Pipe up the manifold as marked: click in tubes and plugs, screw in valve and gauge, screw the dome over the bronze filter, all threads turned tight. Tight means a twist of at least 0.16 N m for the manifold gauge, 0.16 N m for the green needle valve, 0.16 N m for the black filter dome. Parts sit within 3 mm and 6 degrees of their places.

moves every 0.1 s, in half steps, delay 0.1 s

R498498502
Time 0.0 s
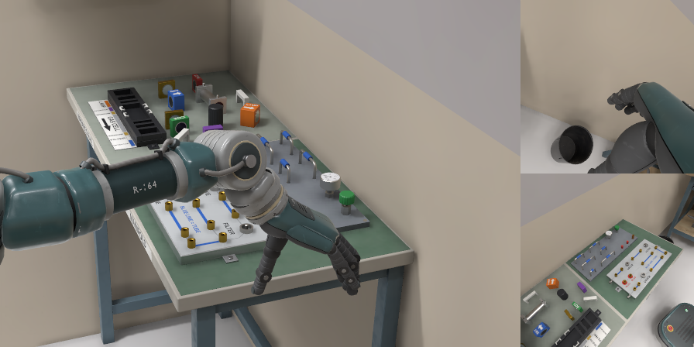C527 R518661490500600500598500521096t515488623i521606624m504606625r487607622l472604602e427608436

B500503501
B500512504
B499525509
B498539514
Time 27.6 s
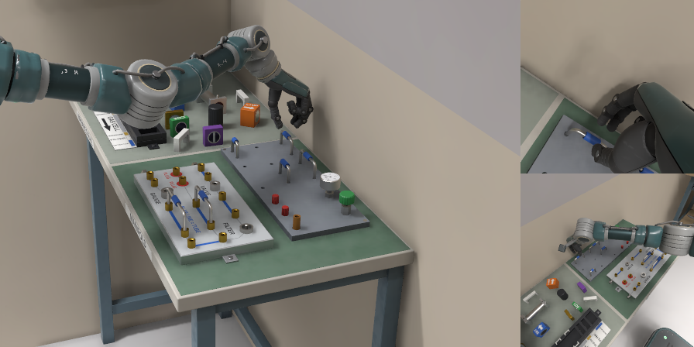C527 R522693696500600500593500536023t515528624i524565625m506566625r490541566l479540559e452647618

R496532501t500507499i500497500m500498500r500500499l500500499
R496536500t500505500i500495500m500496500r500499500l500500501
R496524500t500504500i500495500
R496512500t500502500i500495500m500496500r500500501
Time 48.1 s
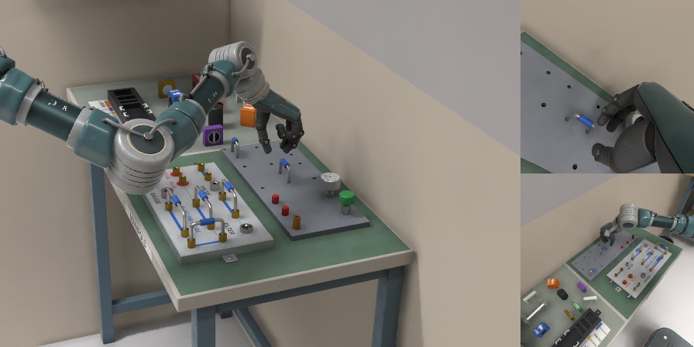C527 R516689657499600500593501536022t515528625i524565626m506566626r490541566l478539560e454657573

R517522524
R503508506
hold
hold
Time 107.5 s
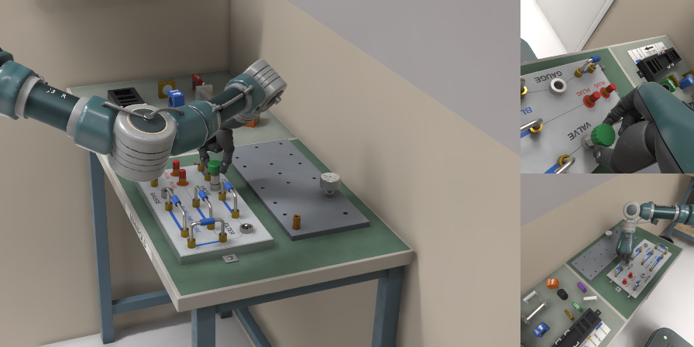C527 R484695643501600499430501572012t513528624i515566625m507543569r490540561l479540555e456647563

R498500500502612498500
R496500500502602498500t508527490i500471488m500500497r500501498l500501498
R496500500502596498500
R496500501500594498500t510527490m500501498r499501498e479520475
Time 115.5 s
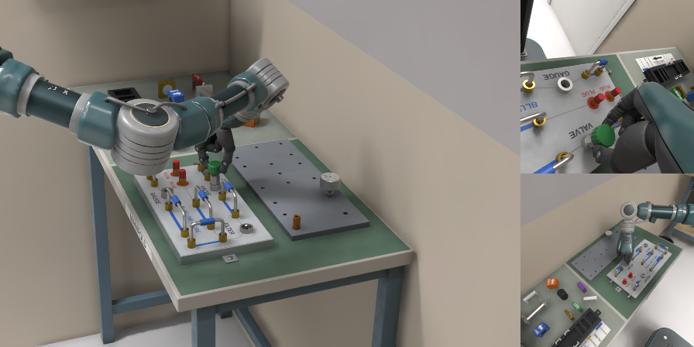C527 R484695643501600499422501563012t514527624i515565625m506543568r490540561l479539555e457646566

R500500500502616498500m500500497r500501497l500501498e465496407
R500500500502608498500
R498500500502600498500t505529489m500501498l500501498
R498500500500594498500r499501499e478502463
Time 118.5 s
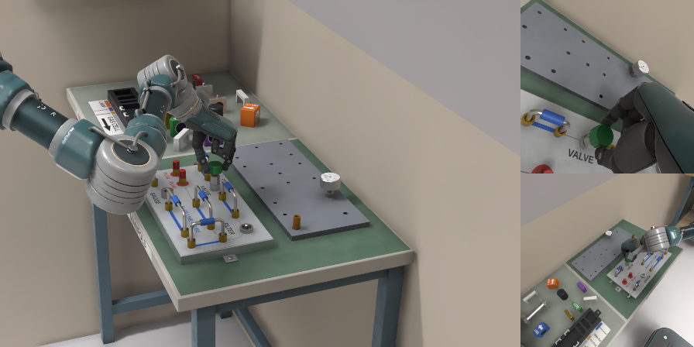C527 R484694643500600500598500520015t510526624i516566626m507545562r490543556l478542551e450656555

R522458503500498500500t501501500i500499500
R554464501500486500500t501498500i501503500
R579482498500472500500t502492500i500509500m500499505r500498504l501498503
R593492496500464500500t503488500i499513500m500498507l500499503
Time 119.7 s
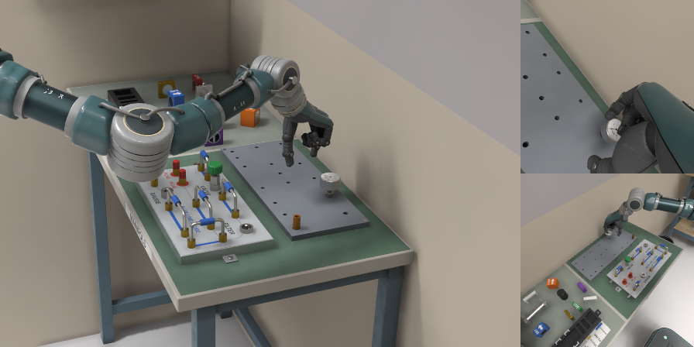C527 R530688642499600500571501570034t515513624i515580626m507543574r490541565l479539559e457645565

R553526499
R526520499
R508508499
hold
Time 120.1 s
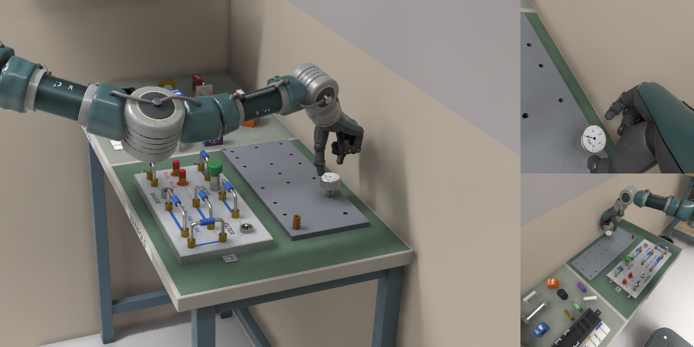C527 R542692641499600500563501578033t515513624i515580626m507543574r490541566l479539559e459644578

hold
hold
hold
R494498501
hold
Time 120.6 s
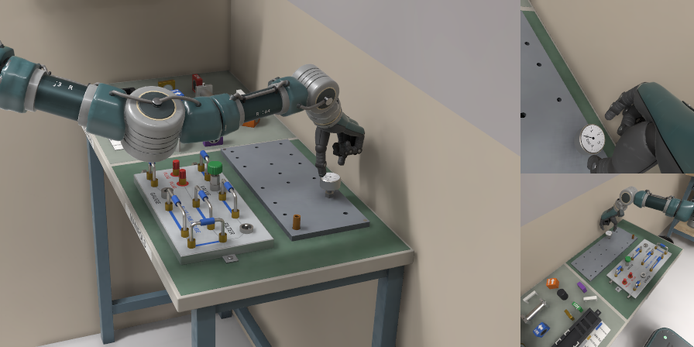C527 R543692641500600500563501577033t515513624i515580626m507543574r490541566l479539559e459644578

R496498501
hold
hold
hold
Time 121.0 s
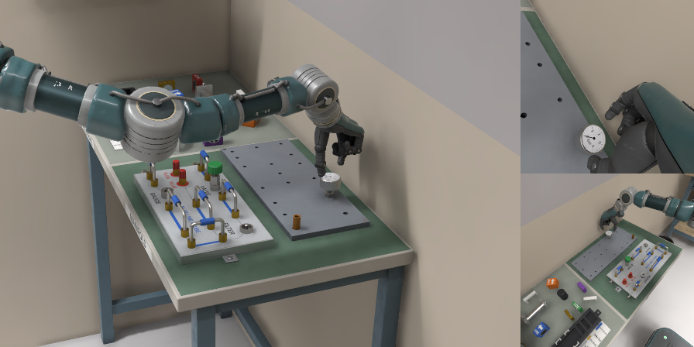C527 R542692641500600500563501577033t515513624i515580626m507543574r490541566l479539559e459644578

R496512501
R496526501
R496534501
R496530501t500503501i500497500
R496524500t500505501i500495500
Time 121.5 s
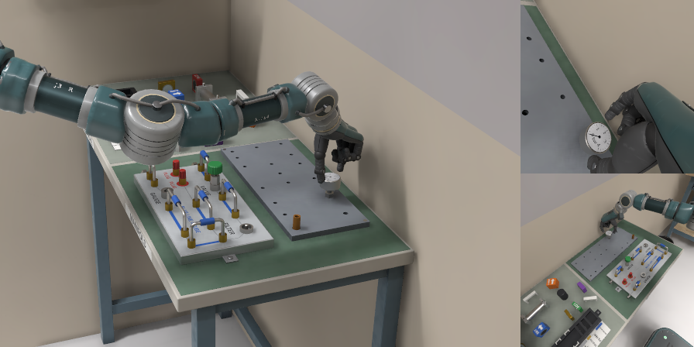C527 R542697641499600500563501577033t515513624i515580626m507543574r490541566l479539559e459646579

R496518500t500505500i500495499
Rt500505500i500494500
R496500501t500504500i500495500
Rt500504500i500495500
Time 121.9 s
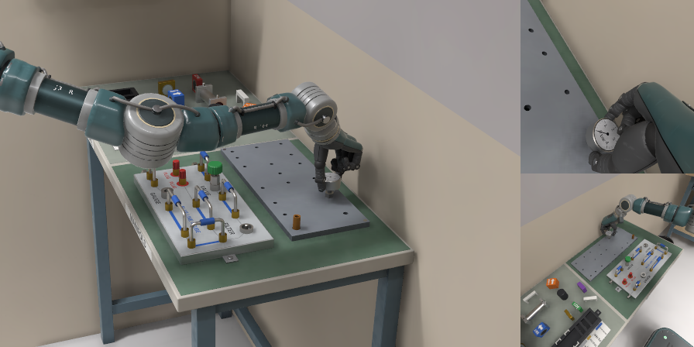C527 R542701641499600500563501577025t515519625i515574625m507543574r490541566l479539559e458648580

Rt500504499i500496499
Rt501511498i501490498m500500498r500500498l500501498
Rt501517496i502484496m500500497r500500497l500500497
Rt501517496i502484496m500500497r500500497l501500497
Rt501518496i502482496m500500497r500500497l501501498
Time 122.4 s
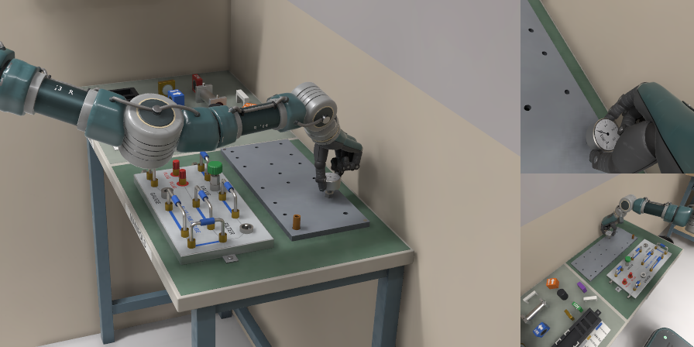C527 R542701641500600500563501577022t515521624i515572625m507543572r490541563l479539557e458648579

R496496500m500500497r500500497l501501498
Rm500500497r500500497l500500498
Rm500500497r500500497l500500498
hold
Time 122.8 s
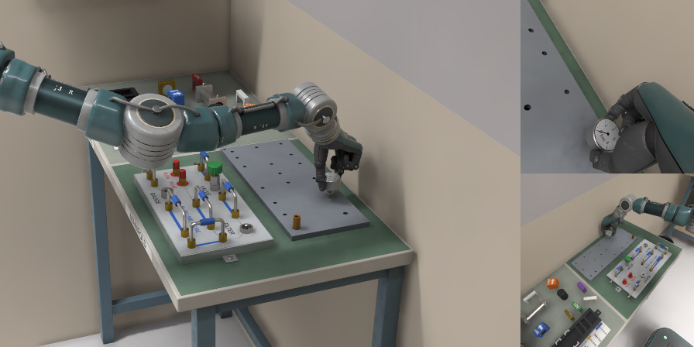C527 R542701641500600500563501577022t515521624i515572625m507543568r490541560l479540554e458648579

R496482501m500500497r500501497l500501498
R496454501
R486426500
R466410498m500501498r499501499l500501499e503470456
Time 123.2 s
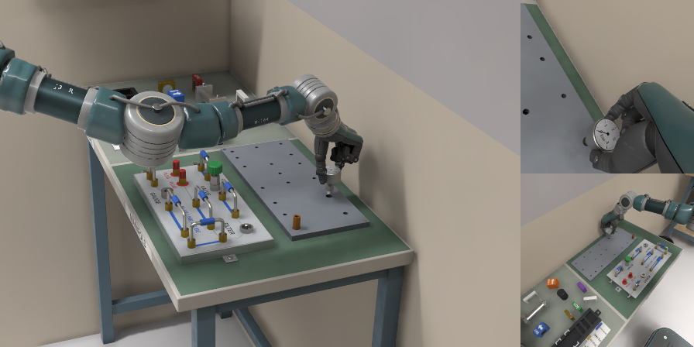C527 R542695641500600500563501577022t515521624i515572625m507543565r490541557l479541552e459647578

R440416495e498476435
R414440493e487490424
R396468493e480502421
R390486492
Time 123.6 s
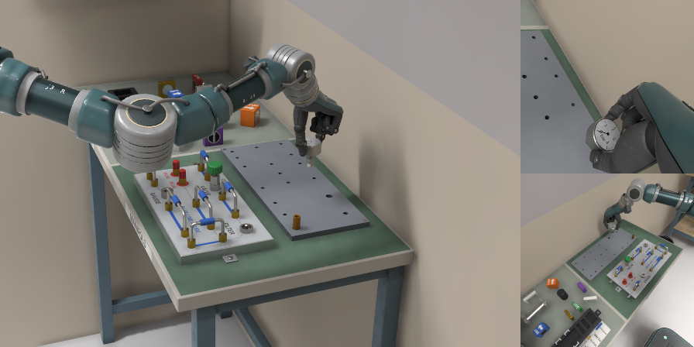C527 R529680640500600500563500577022t515521624i515572625m507544563r490542556l478542551e458642565

R388498492
R388500494
R388500494
R388500492
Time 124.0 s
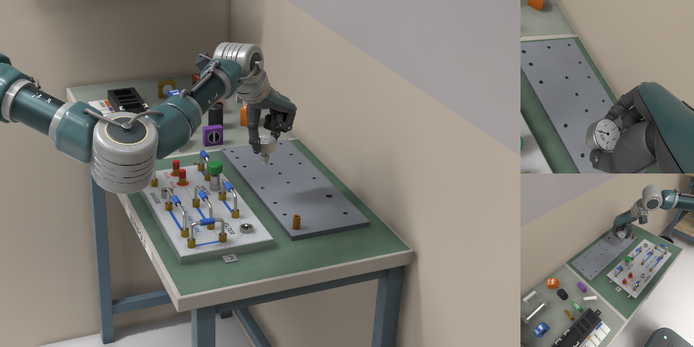C527 R506679638500600500563500577022t515521624i515572625m507544563r490542556l478542551e452644550

R388500492
R388498492e475492457
R388500492
R388504492
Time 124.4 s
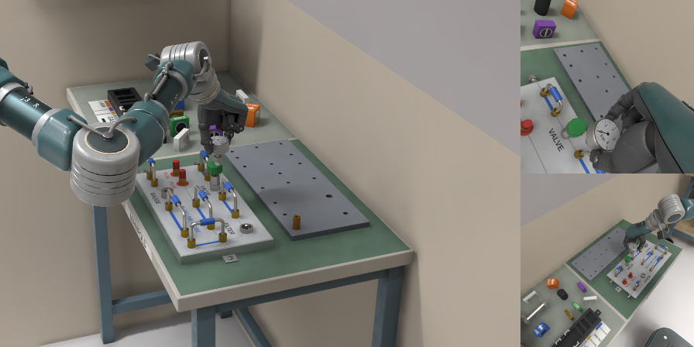C527 R483679636500600500563500577022t515521624i515572625m507544563r490542556l478542551e446643540

R396520493
R408538495
R434550498
R464550499
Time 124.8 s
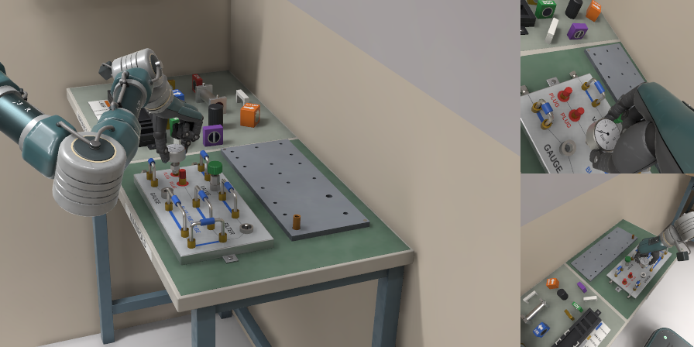C527 R463685635500600500563500577022t515521624i515572625m507544563r490542556l478542551e441645534

R488534500
R496516501
hold
hold
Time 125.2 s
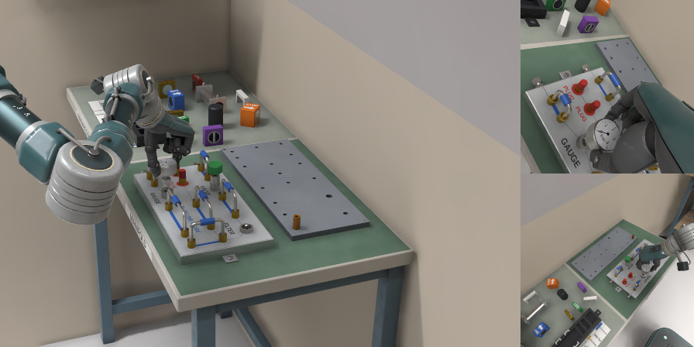C527 R460691635500600500563501577022t515521624i515572625m507544563r490542556l478542551e439648533

R498498500
R498500500
R498502500500500498500
R496506501
R496508501
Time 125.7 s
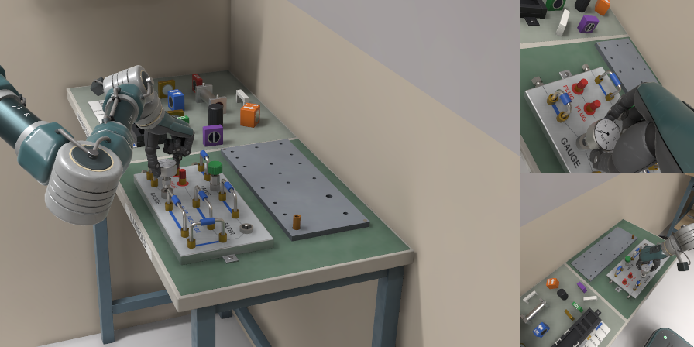C527 R460692634500600500563500577022t515521624i515572625m507544563r490542556l478542551e439648533

R496508501
R498508502
R498508502
R498508502
